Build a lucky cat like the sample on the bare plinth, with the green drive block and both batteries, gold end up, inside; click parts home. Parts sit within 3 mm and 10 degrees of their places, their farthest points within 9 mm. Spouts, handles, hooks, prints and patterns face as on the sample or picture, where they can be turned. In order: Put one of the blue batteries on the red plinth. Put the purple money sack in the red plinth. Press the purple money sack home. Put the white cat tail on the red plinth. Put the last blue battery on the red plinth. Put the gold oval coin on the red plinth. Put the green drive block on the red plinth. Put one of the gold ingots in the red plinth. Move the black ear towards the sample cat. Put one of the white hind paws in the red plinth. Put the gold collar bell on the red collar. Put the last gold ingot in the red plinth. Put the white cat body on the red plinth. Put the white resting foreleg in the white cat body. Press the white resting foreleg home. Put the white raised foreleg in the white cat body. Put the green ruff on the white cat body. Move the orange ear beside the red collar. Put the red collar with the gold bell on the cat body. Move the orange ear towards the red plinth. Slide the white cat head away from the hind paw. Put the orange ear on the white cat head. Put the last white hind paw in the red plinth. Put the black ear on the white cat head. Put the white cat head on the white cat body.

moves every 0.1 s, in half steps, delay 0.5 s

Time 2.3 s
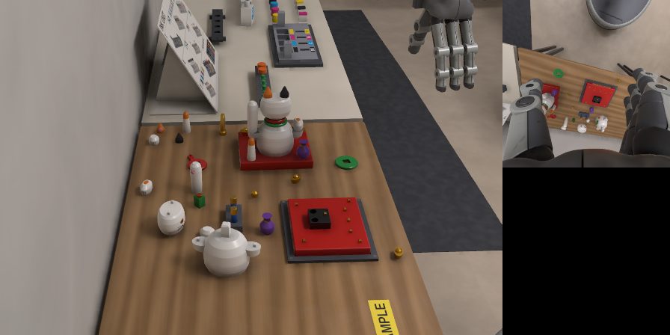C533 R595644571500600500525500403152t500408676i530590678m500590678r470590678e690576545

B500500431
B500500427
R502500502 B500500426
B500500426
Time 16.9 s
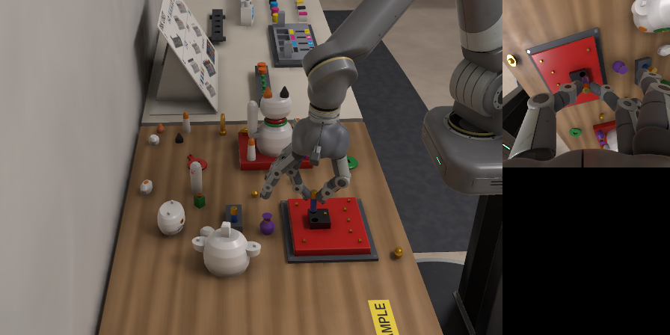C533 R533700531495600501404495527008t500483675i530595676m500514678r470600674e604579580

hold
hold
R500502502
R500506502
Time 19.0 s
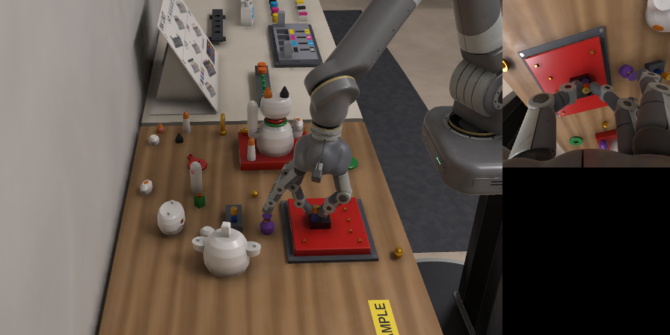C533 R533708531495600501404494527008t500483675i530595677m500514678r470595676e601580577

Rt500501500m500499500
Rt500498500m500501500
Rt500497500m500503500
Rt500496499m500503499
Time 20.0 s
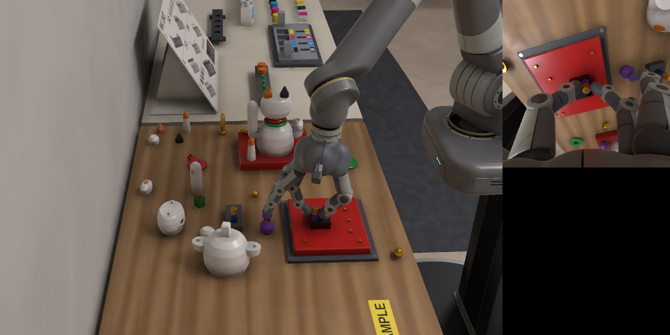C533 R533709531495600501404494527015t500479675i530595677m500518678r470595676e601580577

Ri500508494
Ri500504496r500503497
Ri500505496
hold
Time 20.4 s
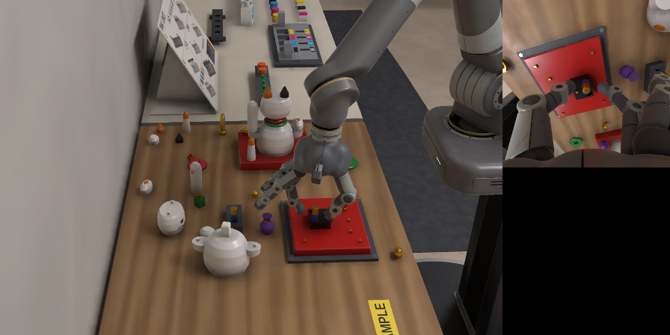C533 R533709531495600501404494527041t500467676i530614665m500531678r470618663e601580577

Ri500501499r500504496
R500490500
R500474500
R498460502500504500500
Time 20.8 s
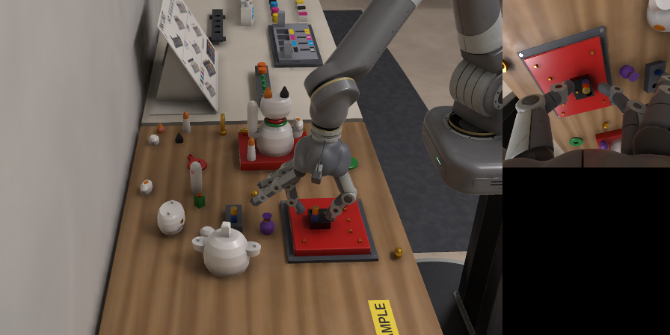C533 R533709531495600501404494527043t500466676i530623658m500532678r470622659e601580577

R494450501500508500500
R478456503494524503500
R458478506489546506500
R445500508485564506500
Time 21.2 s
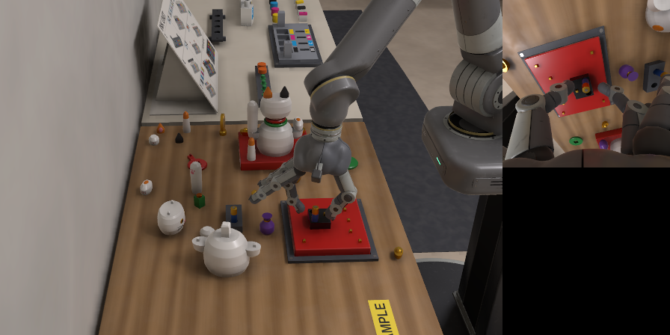C533 R533707531495600501404494527043t500466676i530624657m500532678r470622660e601580577

R437512509483574511500
R437518509484576515500
R441522509487576518500
R448528506490566518500
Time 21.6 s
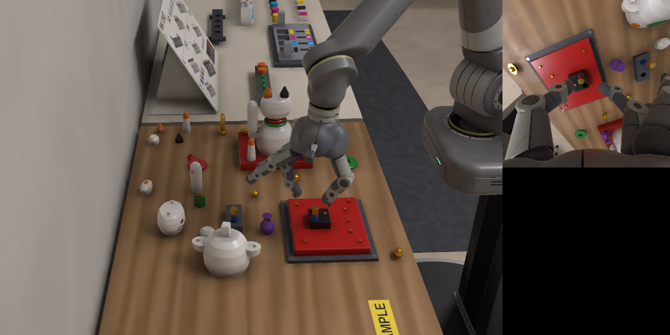C533 R530698531493600499409494540043t500466676i530624657m500532678r470622660e605578580

R464534503494550513500
R480532503498532510500
R492524501499514506500
R500514500
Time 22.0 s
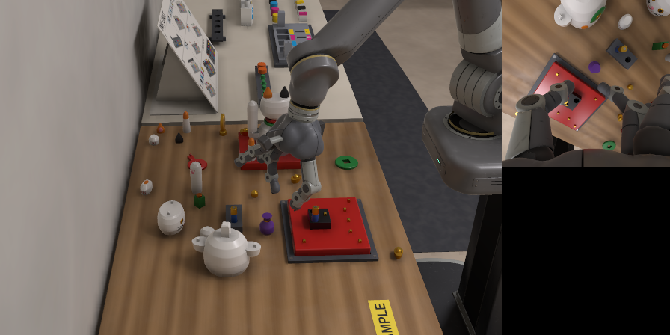C533 R516701533482598494445495583043t500466676i530625657m500532678r470622660e602580579

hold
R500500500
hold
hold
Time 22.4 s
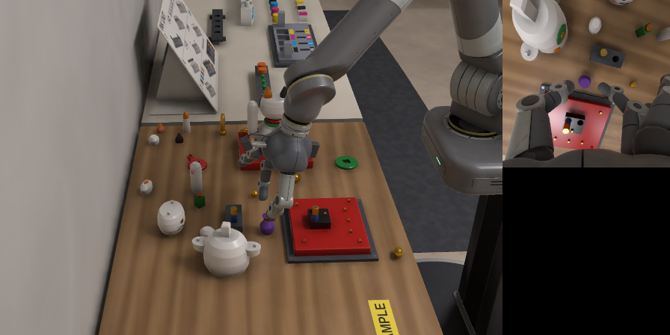C533 R509707534473596498476495597043t500466676i530625657m500532678r470622660e599582573

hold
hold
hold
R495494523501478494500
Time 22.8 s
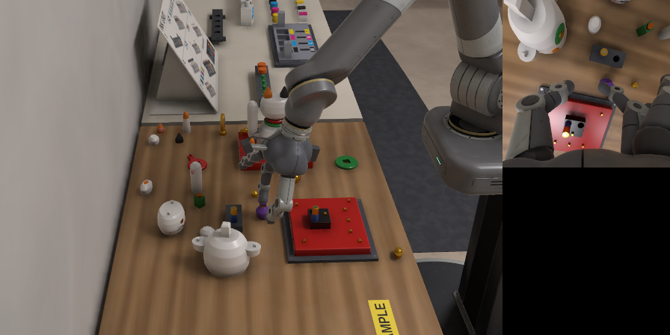C533 R509709534472596498477495597043t500466676i530625657m500532678r470622660e598583572

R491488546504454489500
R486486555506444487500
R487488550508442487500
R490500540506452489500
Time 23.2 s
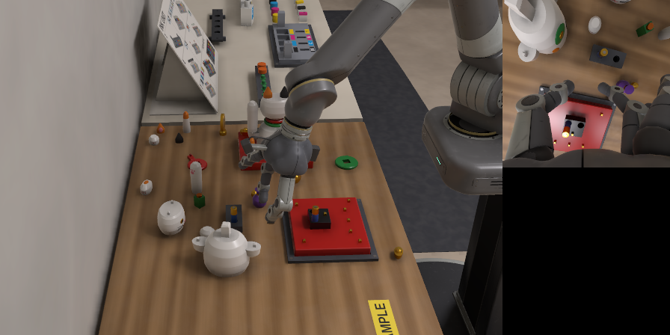C533 R509709534472596498476495597043t500466676i530625657m500532678r470622660e598583572

R495512523503472493500
R499516508501488496500
hold
hold
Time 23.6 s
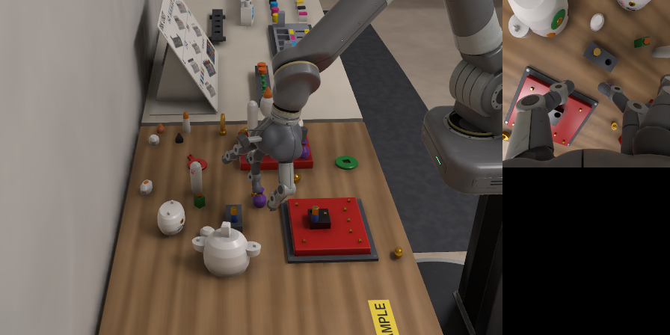C533 R507706543481598494445494583043t500466676i530625657m500532678r470622660e595582579

hold
hold
hold
R496496517500476500500
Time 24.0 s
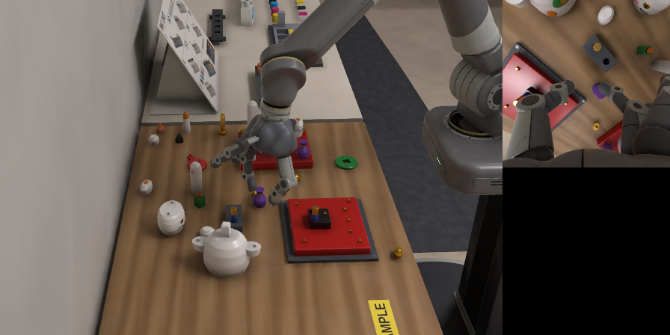C533 R506708547487599493430496571043t500466676i530625657m500532678r470622660e591583582

R495492531500452500500
R493490535500438500500
R495490533500430500500
R495496533500430500500
R495500531500438500500
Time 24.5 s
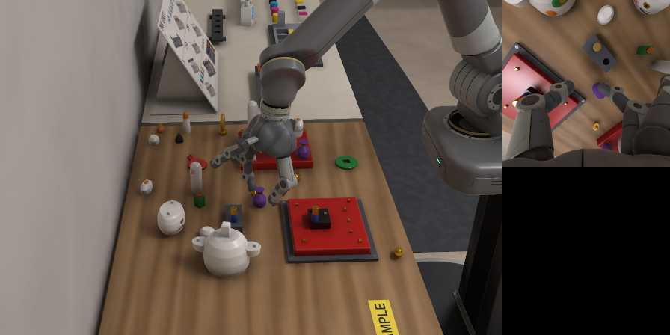C533 R506708548487599493430496571043t500466676i530625657m500532678r470622660e591584582

R497508519500460500500
R497514509500482500500
R500512502
hold
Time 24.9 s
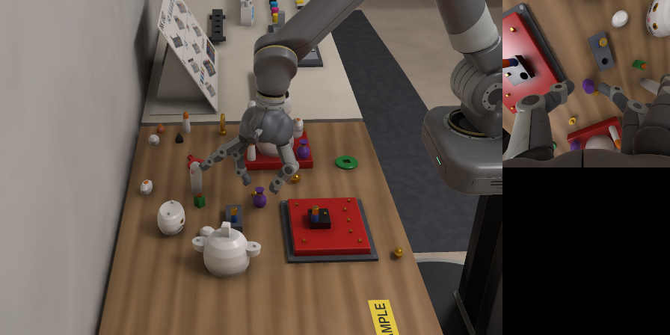C533 R505706554491599489406495534043t500466676i530625657m500532678r470622660e589583589

hold
hold
hold
R500518500
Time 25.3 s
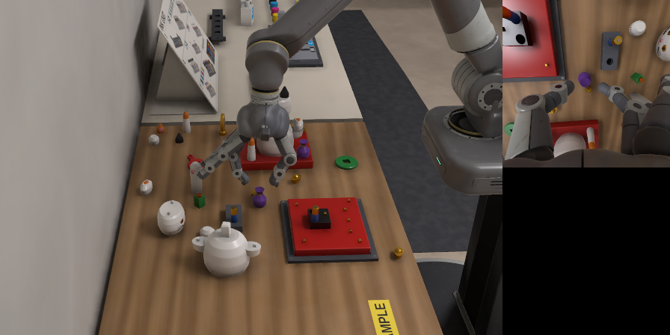C533 R504708559495599486400495502043t500466676i530625657m500532678r470622660e586585593

R500538500
R498548498
R500544500
R502534500
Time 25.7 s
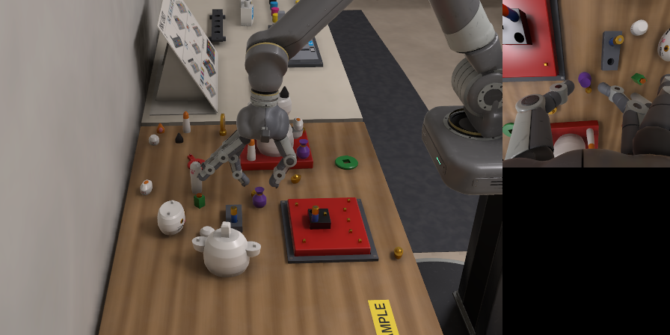C533 R504708559495599486400495502043t500466676i530625657m500532678r470622660e586585593

R502524500
R500510500
R500502500
hold
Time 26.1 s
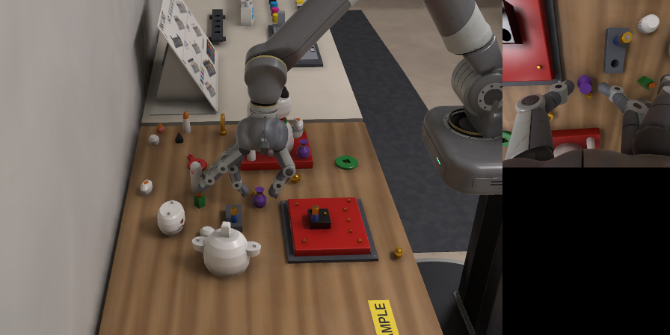C533 R504716559495599486400495502043t500466676i530625657m500532678r470622660e582587592

hold
Rt500508500m500492500r500503497
Rt500511500m500488500
Rt500512500m500488500
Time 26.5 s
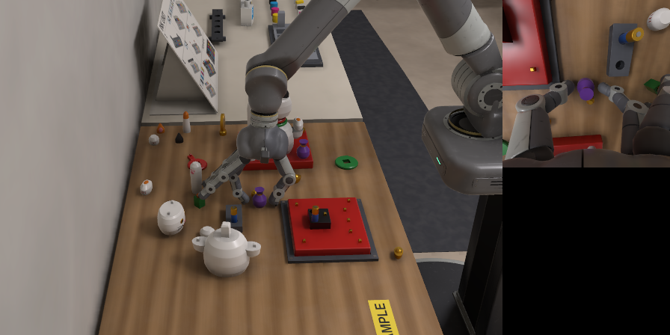C533 R504721559495599486400495502043t500466676i530625657m500532678r470622660e580589592

Rt500502500m500497499r500503497
Rt500503498i500496504m500494497r500501499
Rt500505498i500493506m500490496r500497503
R500490500i500493506r500493505
R500474500500498500500t500507498i500492506m500490497r500492506
R505454491500486500500i500492506r500492505
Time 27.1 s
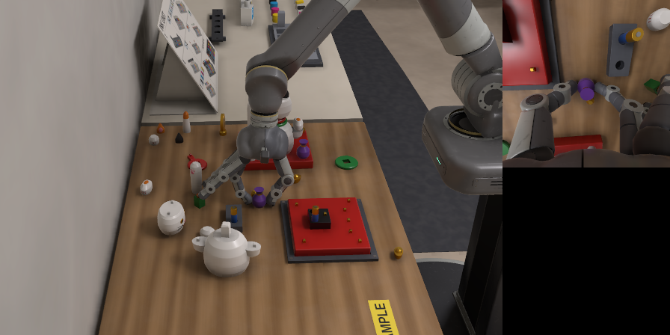C533 R504721559495599486400495502028t500473676i530625657m500525679r470621660e580589592

R513438476500466500500i500492506r500492505
R524440458500444500500i500492505r500492505
R533454438500428500500i500492505m500491498r500492505
R539468425502420498500i500492505r500492505
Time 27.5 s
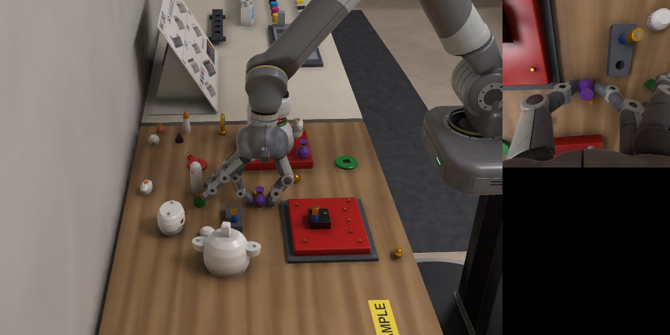C533 R504721559495599486400495502027t500473676i530620661m500523677r470618663e580588592

R543478421502416498500i500492505
R543484419500416500500
R543486419500416500500
R543492421500418498500
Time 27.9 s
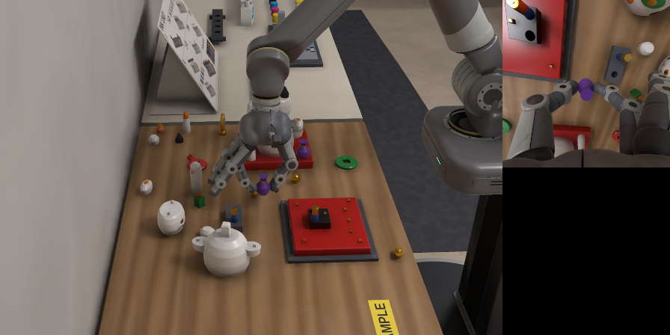C533 R507708553498599485403495477025t500474675i530610668m500523677r470607670e585585593

R541506423500422498500
R533524438500436500500
R521538463500460500500
R510540482500480500500
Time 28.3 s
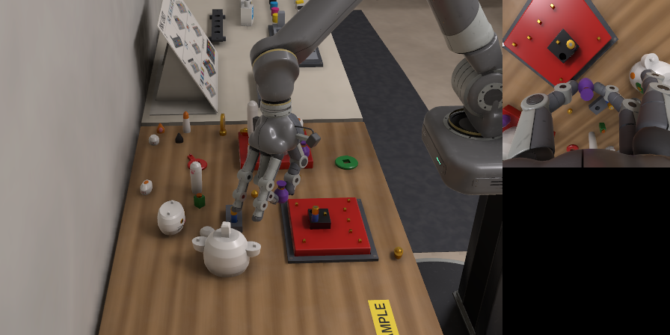C533 R517703536507599488436495423025t500474675i530601674m500523678r470600675e585586590

R503530495
R502514500
R500504500498500500500
hold
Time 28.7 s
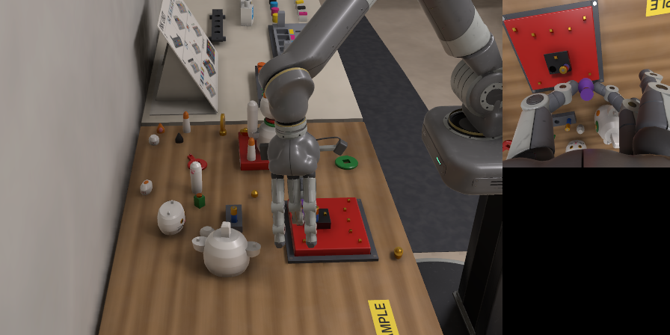C533 R525703521513599494484496401025t500474675i530600675m500523678r470599675e580589585

hold
hold
hold
R500506502
